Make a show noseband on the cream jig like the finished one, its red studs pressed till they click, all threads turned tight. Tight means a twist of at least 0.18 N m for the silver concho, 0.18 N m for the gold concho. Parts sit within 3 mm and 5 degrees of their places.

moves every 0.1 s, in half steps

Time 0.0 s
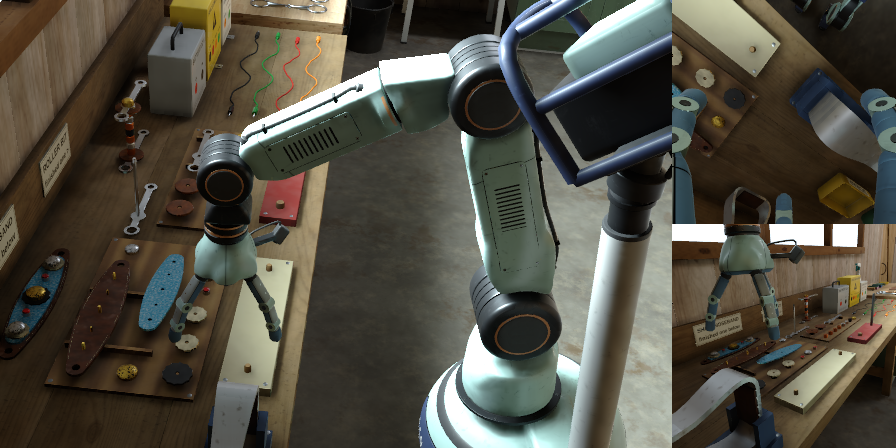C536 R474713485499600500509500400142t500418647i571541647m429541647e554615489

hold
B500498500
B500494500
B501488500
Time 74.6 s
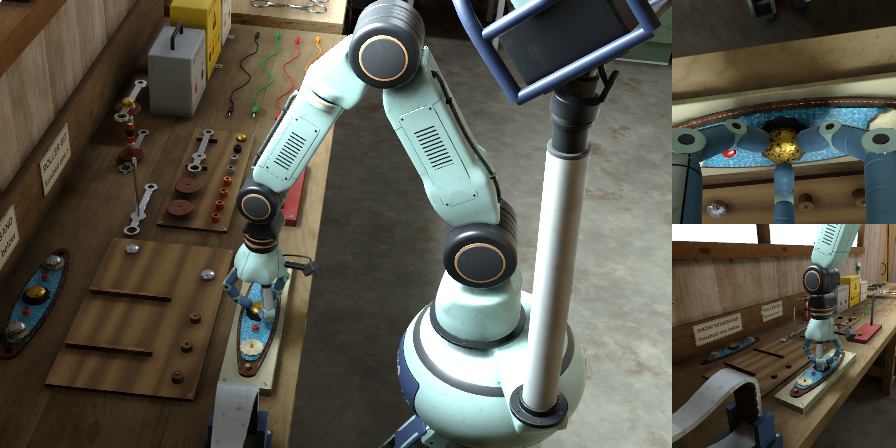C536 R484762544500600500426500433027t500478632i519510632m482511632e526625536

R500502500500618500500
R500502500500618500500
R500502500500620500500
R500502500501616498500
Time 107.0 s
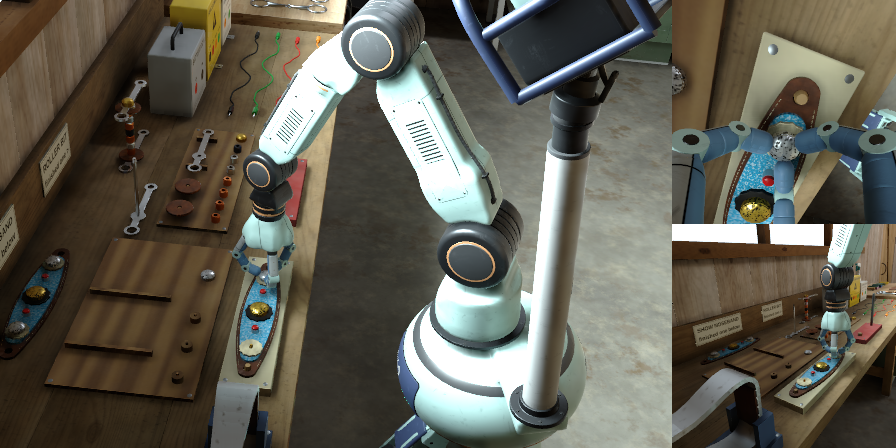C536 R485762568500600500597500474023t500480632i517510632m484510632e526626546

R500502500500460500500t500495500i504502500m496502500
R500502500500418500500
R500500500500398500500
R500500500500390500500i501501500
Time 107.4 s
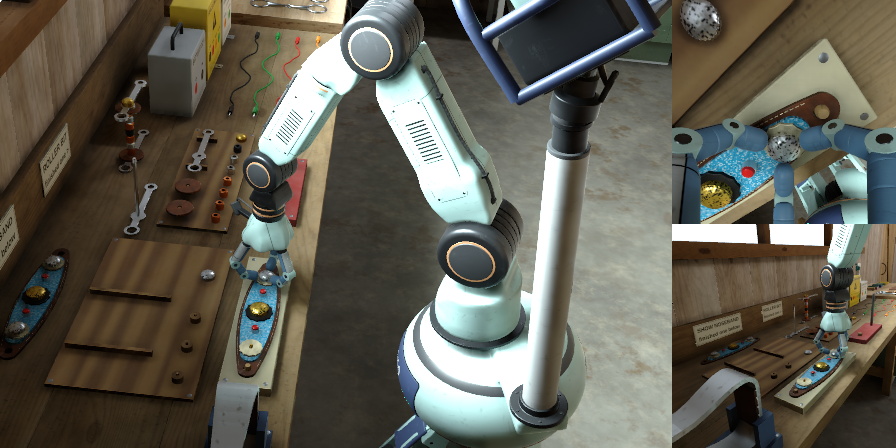C536 R485762568500600500593500536031t500476632i520511632m480511632e525626546

R500500500500390500500m499501500
R500500500500388500500
R500498500497388501500
R500500500498386499500
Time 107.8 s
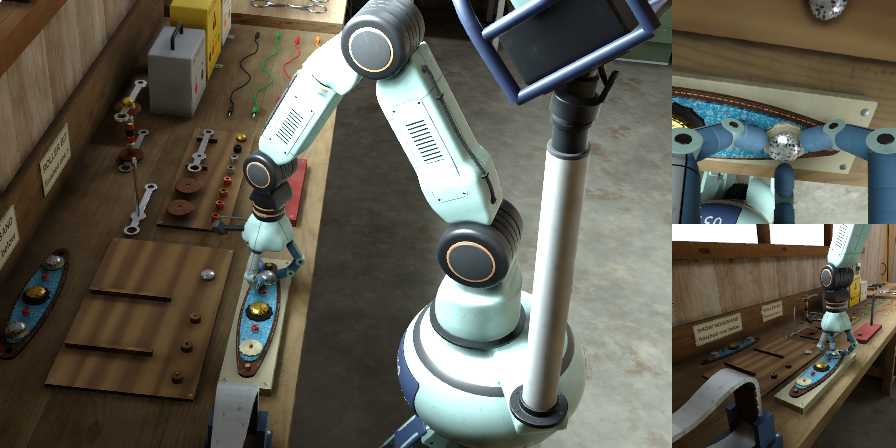C536 R485762568500600500535500594032t500476632i521512632m479512632e525626546

R499500502500388500500
R500500500499390502500
R500500500499390502500
R500500500500390500500
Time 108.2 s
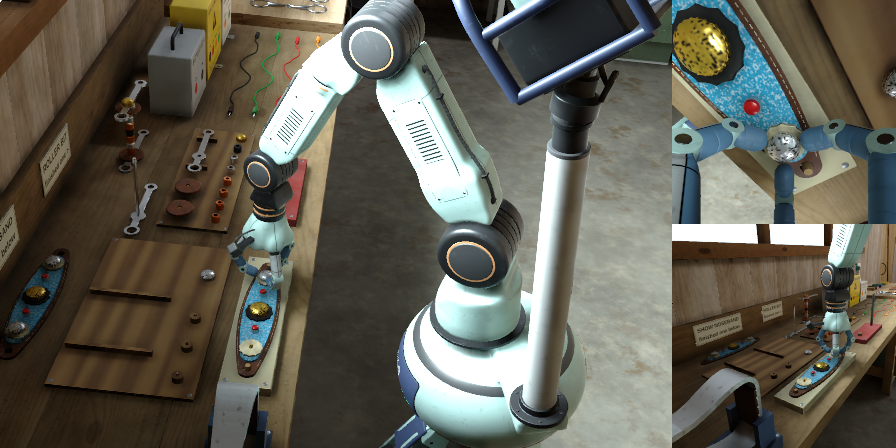C536 R485762568499600500453500588032t500476632i521512632m479512632e526626546

R500500500500386500500
R500500500500386500500
R500500500500388500500
R500500500500388500500
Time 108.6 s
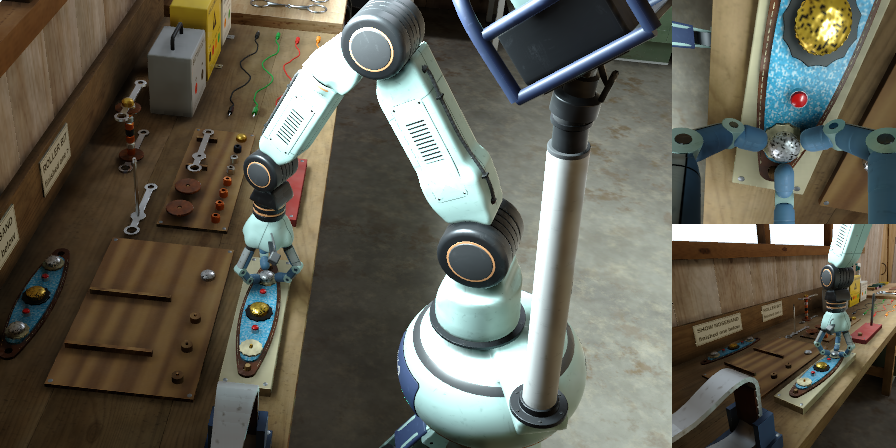C536 R485762568500600500403500523032t500476632i521512632m479512632e526626546

R500500500500388500500
R500500500500388500500
R500500500500388500500
R500500500500386500500
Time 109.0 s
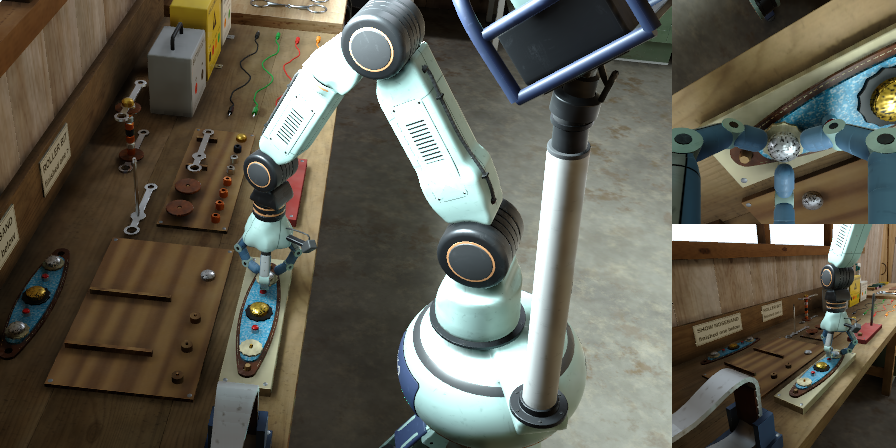C536 R485762568499600500418500443032t500476632i521512632m479512632e526626546

R500500500500386500500
R500500500500388500500
R500500500500394500500t500505500i496497500m504497500
R500500500500410500500
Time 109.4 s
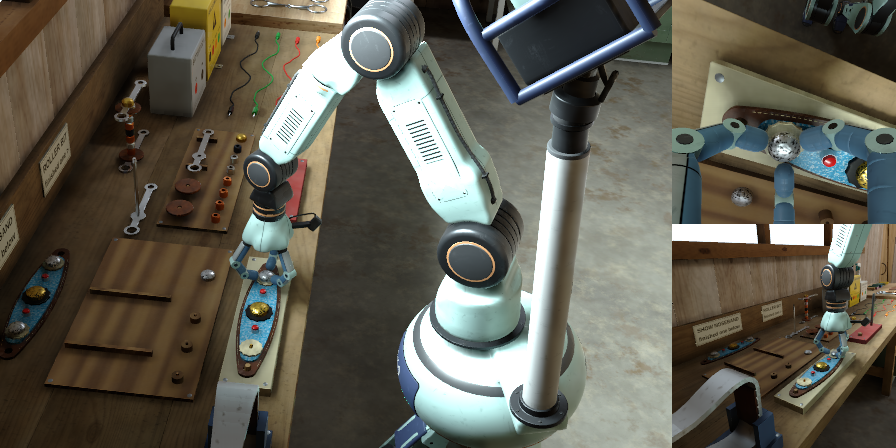C536 R485762568500600500486500401028t500478632i519511632m481511632e526626546

R500500500500430500500
R500500500500460500500t500503500i496498500m504498500
Rt500498501i499500500m501500500
Rt500501499i495497497m505498497
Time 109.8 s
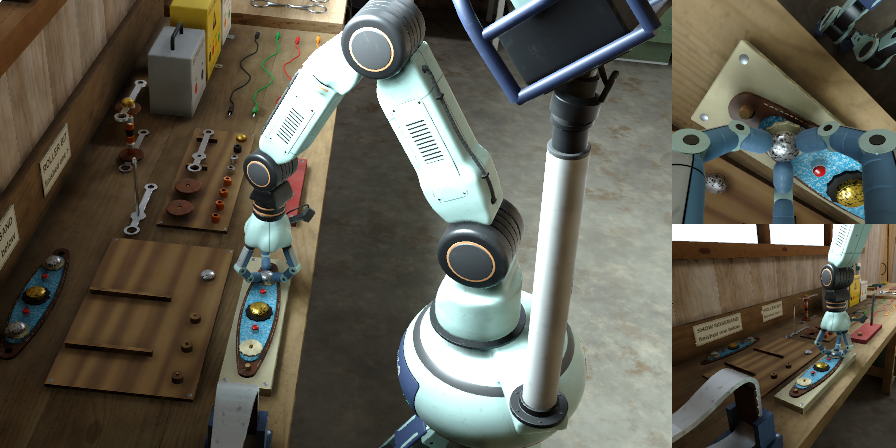C536 R485762568500600500511500401024t500480633i517510633m483509633e526626546

hold
R500502500500504500500t500503498i495497497m506497497
R500502500500528500500m505498498
R500502500500556500500
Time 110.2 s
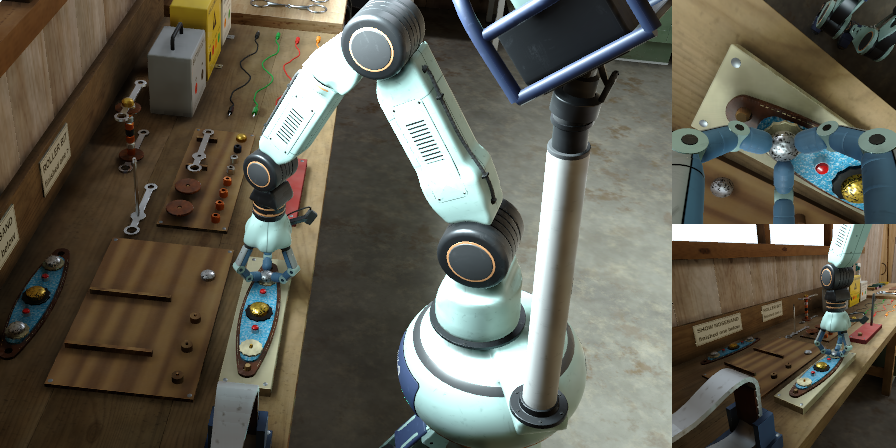C536 R485762568500600500496500400022t500480632i517509632m484509632e526626546

R500502500500582500500
R500502500501600498500m504497498
R500502500501610498500
R500502500500614500500
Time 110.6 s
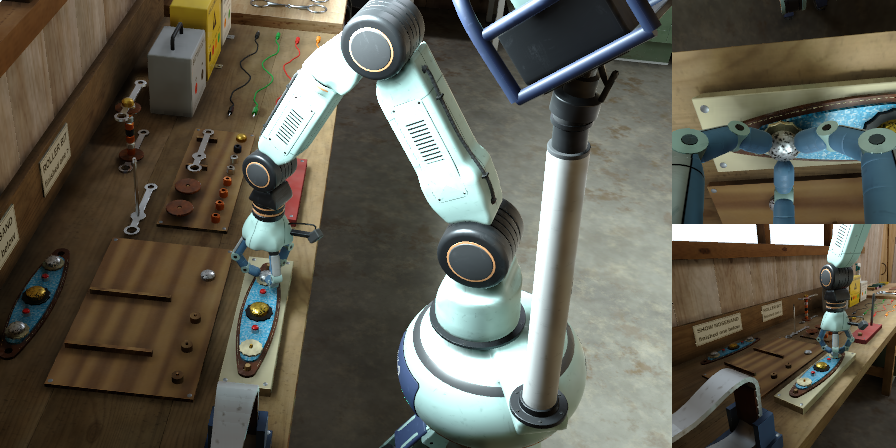C536 R485762568500600500429500430022t500480632i517509632m484509632e525626546

R500502500500614500500
R500502500500612500500
R500502500500612500500
R500502500500612500500
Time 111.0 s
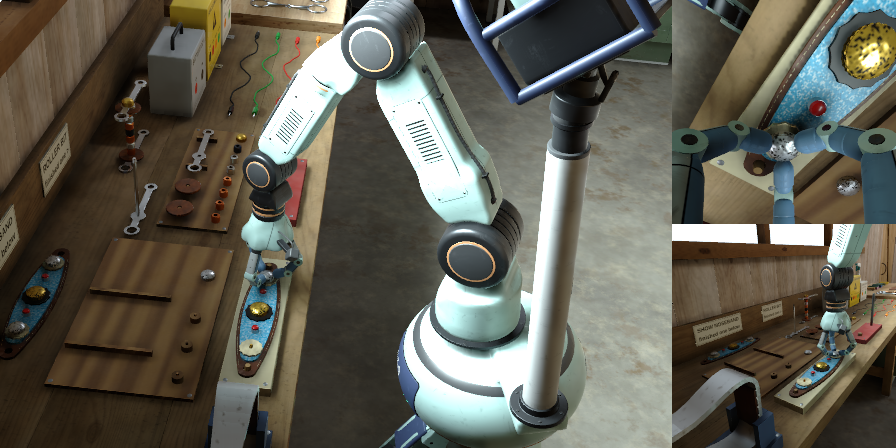C536 R485762568500600500400500506022t500480632i517509632m484509632e525626546

R500502500500614500500
R500502500500614500500
R500502500500612500500
R501502498500612500500
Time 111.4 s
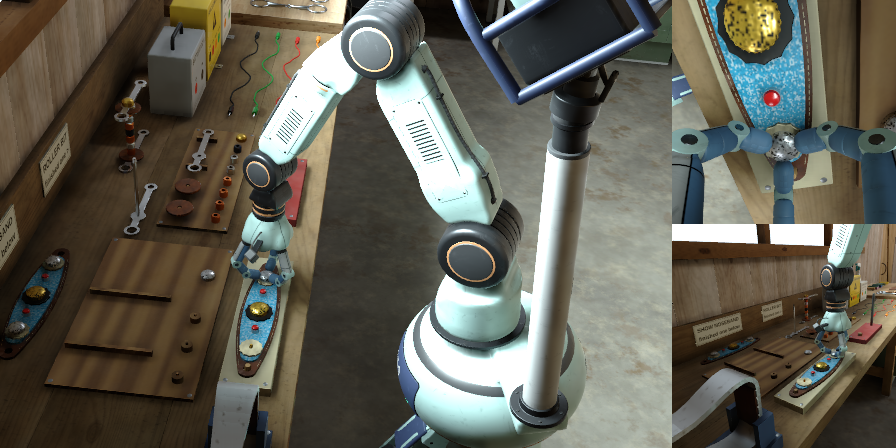C536 R485762568500600500438500578022t500480632i517509632m483509632e525626546

R501502498500614500500i494499498
R500502500500610500500
R500502500500602500500
R500502500500588500500
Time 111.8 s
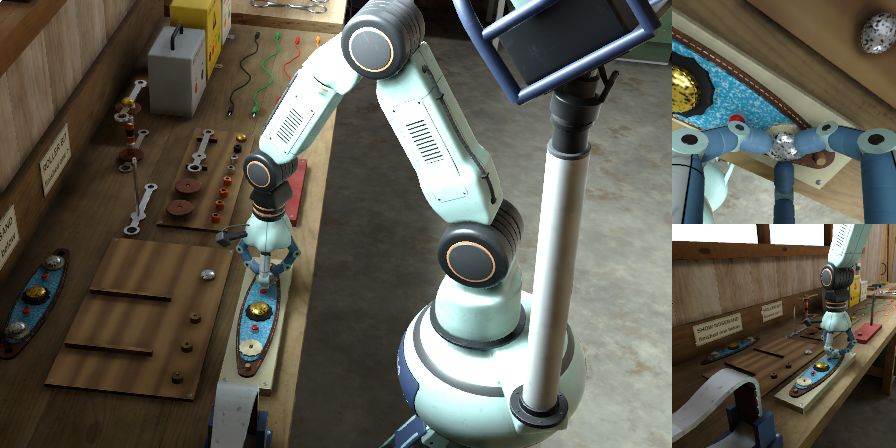C536 R485762568500600500511500599022t500480632i516509632m484510632e526626546

R500502500500574500500
R501502498501562498500i495500498m503495498
R499502497501552498500
R499504497500544500500
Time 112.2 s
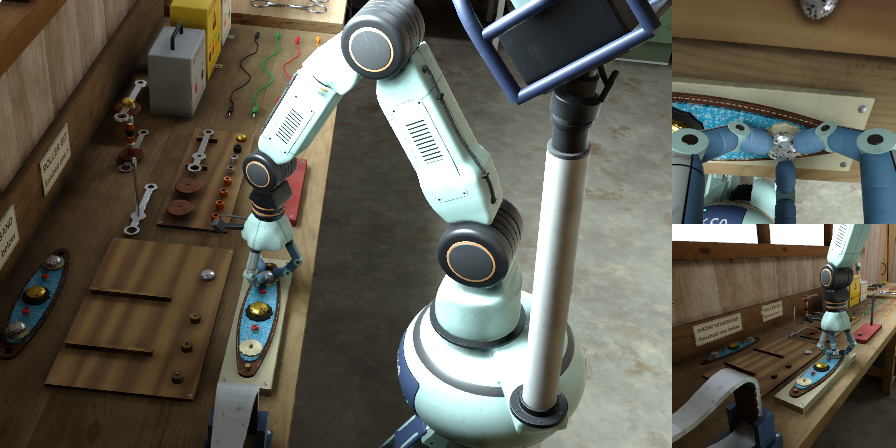C536 R485762568500600500552500585022t500481632i516508632m484511632e525626546

R501504498500540500500i495500498m503493497
R501502498500538500500t500503499i494500498m504492497
R499502497500536500500i493500497m504492496
R499504497500534500500t500504498i492500496m505491495
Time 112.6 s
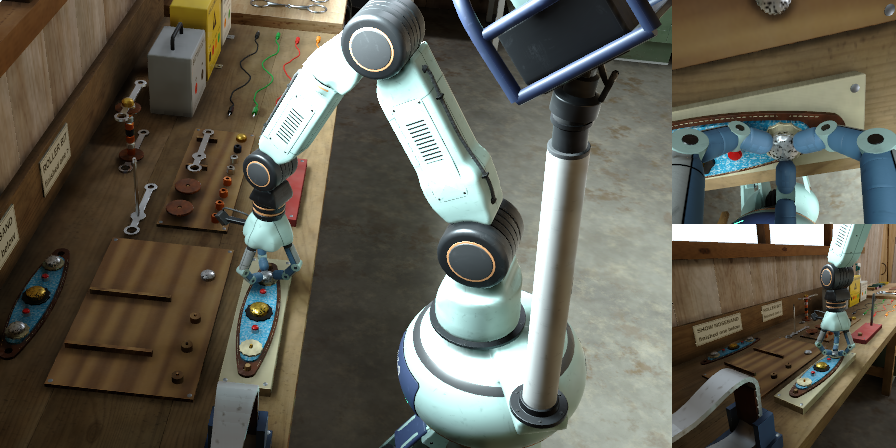C536 R485762568500600500573500568022t500481632i516508632m484511632e526626546

R498504499500530500500i491499496m506491495
R498502499500526500500t500505497i490499495m506490494
R498502499500520500500t500506497i489499495m507489494
R498504499500516500500
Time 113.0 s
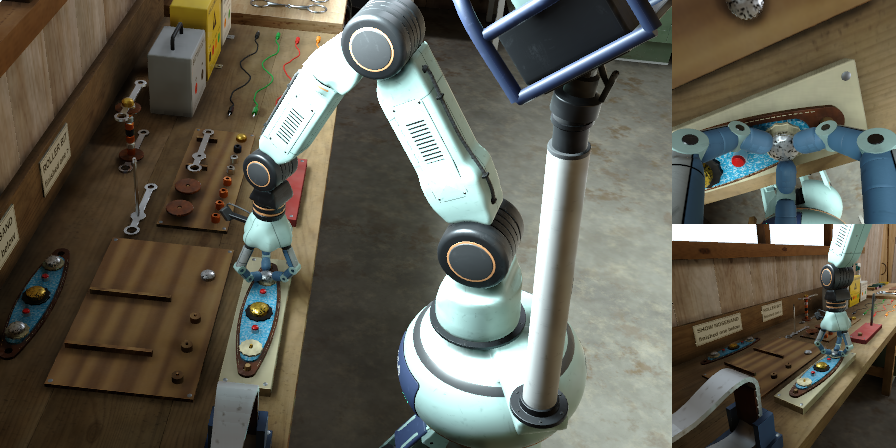C536 R485762568500600500584500555022t500481632i516508632m484511632e526626546

R498504499500510500500t500507497i487498494m508488493
Rt500507496i487498493m508487492
Rt500508496i486498492m509486491
hold
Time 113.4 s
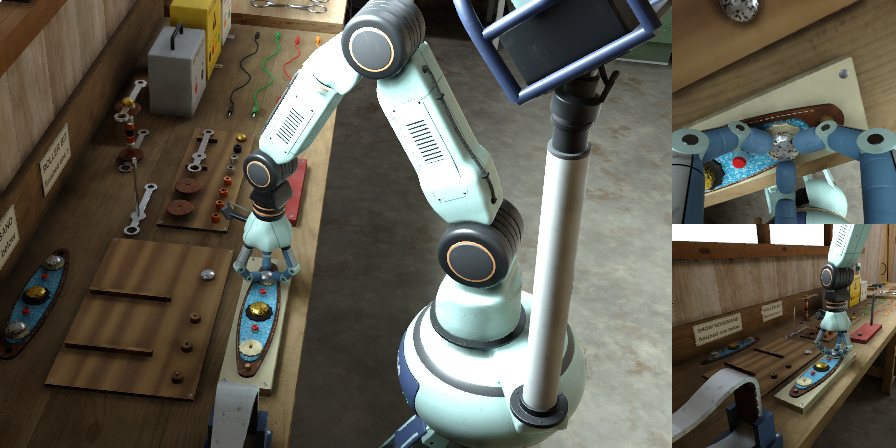C536 R485762568500600500585500553022t500481632i516508632m484511632e526626546

R500500500500500500500t500509495i484497491m510485490
hold
Rt500510494i483497490m512484488
hold
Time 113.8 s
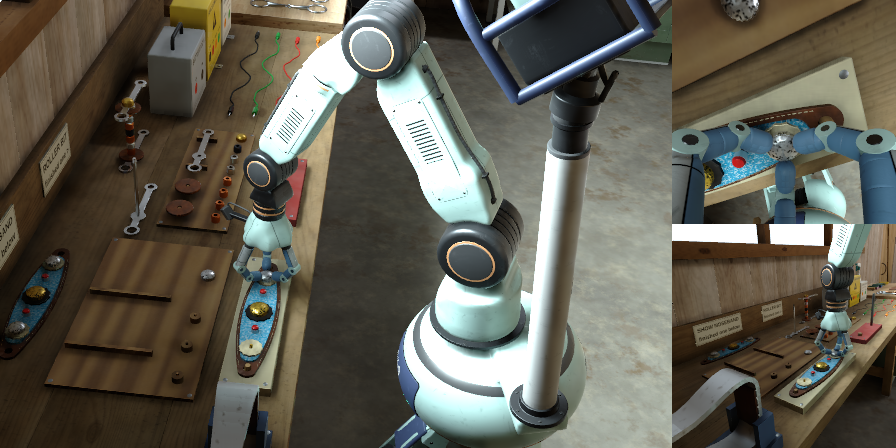C536 R485762568500600500584500554022t500481632i516508632m484511632e526626546

R500500500500500500500t500511493i483496489m513484487
hold
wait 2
Rt500511494i484495490m513485488
R499502497500498500500t500505497i492498496m507493495
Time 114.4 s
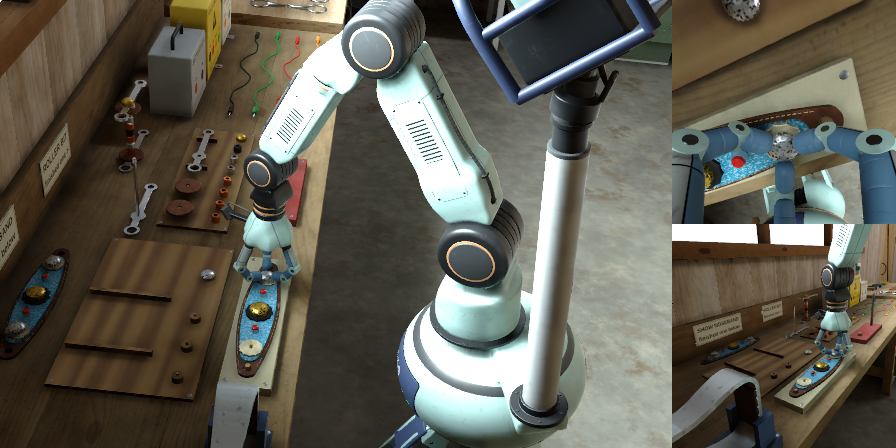C536 R485762568500600500584500554021t500480632i515508632m484510632e526626546

R499502497500494500500t500499500i501500500m500500501
Rt500497500i502501500m498501500
R499504497t500495500i504502500m496502500
Rt500496500
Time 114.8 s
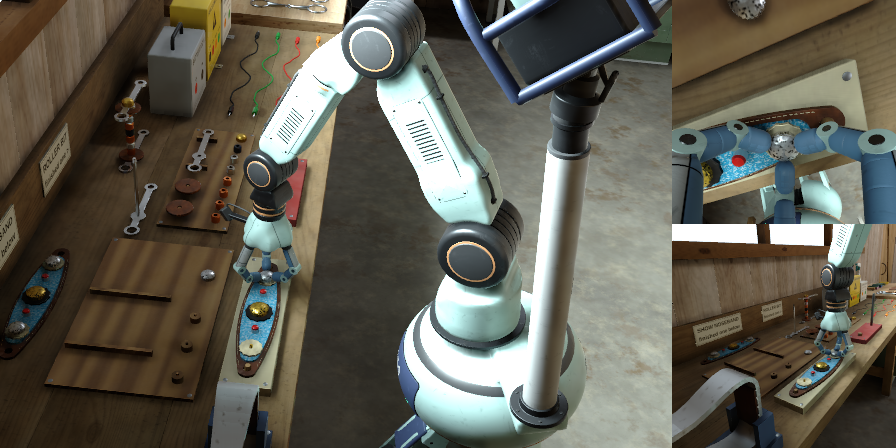C536 R485762568500600500582500557025t500478632i516510632m482511632e526626546

Rm497502500
R500498500i502501500
R499488502500494500500i502501500m499500500
R494478501500484500500t500497500i504503500m497501500
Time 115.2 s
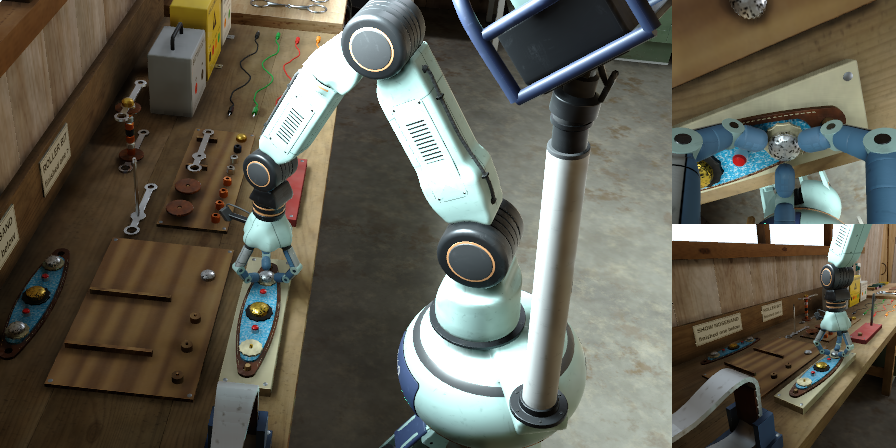C536 R485761568500600500581500558031t500476632i519511632m480513632e526626546

R484478502500462500500
R472482505500440500500t500498501
R463488509500426500500t500499501
R454494510500416500500
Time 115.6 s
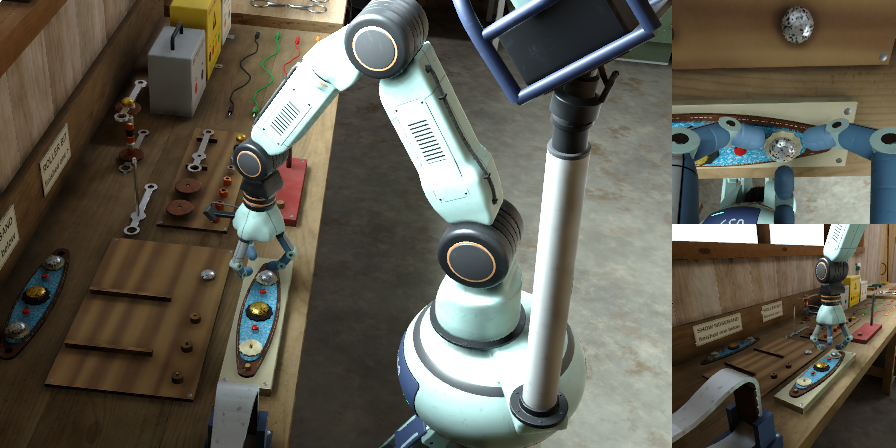C536 R479757569500600500551500586037t500473633i523513632m477514633e526626545

R449498511500414500500
R444500511500410500500
R444504511500408500500
R446506512500406500500
